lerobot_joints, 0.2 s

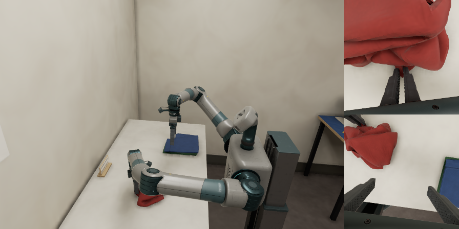R joints 126 52 -96 121 -60 97 -110, 456 -256 1089, 0 0 -100, 0 -100 0, 128. L joints 97 7 -108 78 -79 75 -88, 655 -27 827, 0 0 -100, -41 91 0, 10. Torso joints 609. Base. Camera 347 1053 1869, 8 -90 -42, -99 -10 3
{"right_j1.pos": 125.5, "right_j2.pos": 51.8, "right_j3.pos": -96.4, "right_j4.pos": 120.6, "right_j5.pos": -60.2, "right_j6.pos": 97.4, "right_j7.pos": -110.4, "right_grip.pos": 100, "left_j1.pos": 97.4, "left_j2.pos": 7.4, "left_j3.pos": -108.3, "left_j4.pos": 77.9, "left_j5.pos": -79.2, "left_j6.pos": 74.8, "left_j7.pos": -87.8, "left_grip.pos": 8, "t1.pos": 609.4, "forward.pos": 0.0, "left.pos": 0.0, "turn_left.pos": 0.0}

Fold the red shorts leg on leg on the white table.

{"right_j1.pos": 125.5, "right_j2.pos": 51.8, "right_j3.pos": -96.4, "right_j4.pos": 120.6, "right_j5.pos": -60.2, "right_j6.pos": 97.4, "right_j7.pos": -110.4, "right_grip.pos": 100, "left_j1.pos": 98.6, "left_j2.pos": 7.6, "left_j3.pos": -107.5, "left_j4.pos": 76.1, "left_j5.pos": -77.8, "left_j6.pos": 76.4, "left_j7.pos": -87.5, "left_grip.pos": 5, "t1.pos": 609.6, "forward.pos": 0.0, "left.pos": 0.0, "turn_left.pos": 0.0}
